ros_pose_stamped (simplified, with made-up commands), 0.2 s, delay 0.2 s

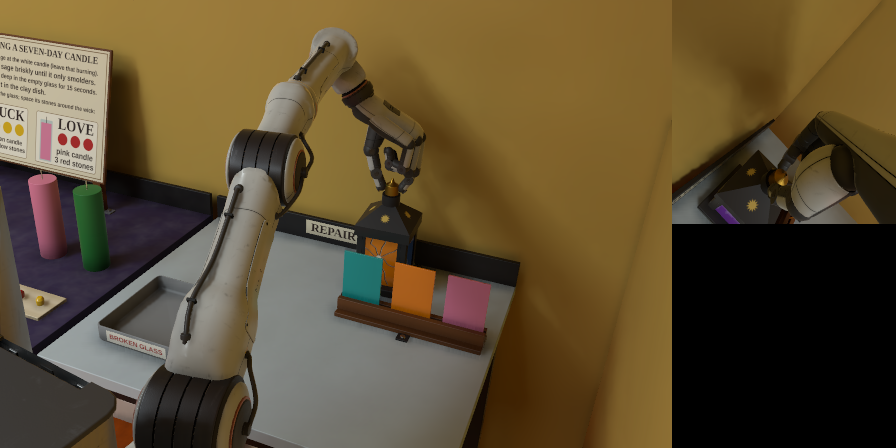R 790 102 1096, -1 0 -100, 40 -92 -1, 9, tips 22 45 176, 22 88 178, 9 61 101, -14 57 90, -30 56 81. Base. Camera -410 -451 1667, 77 44 -45, 51 -86 4
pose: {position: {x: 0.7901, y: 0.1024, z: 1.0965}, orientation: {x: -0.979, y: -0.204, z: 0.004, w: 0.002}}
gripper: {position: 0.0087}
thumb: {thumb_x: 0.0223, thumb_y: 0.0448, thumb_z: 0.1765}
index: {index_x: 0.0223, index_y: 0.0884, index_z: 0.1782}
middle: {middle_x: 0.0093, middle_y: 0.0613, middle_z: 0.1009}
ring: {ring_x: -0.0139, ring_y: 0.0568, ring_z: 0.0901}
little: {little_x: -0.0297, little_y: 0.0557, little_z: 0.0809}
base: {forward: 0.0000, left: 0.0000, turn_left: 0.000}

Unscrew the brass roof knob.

pose: {position: {x: 0.7897, y: 0.1011, z: 1.0966}, orientation: {x: -0.904, y: -0.427, z: 0.003, w: 0.005}}
gripper: {position: 0.0000}
thumb: {thumb_x: 0.0228, thumb_y: 0.0596, thumb_z: 0.1726}
index: {index_x: 0.0242, index_y: 0.0745, index_z: 0.1742}
middle: {middle_x: 0.0094, middle_y: 0.0617, middle_z: 0.0937}
ring: {ring_x: -0.0138, ring_y: 0.0578, ring_z: 0.0834}
little: {little_x: -0.0297, little_y: 0.0576, little_z: 0.0754}
base: {forward: 0.0000, left: -0.0001, turn_left: 0.000}
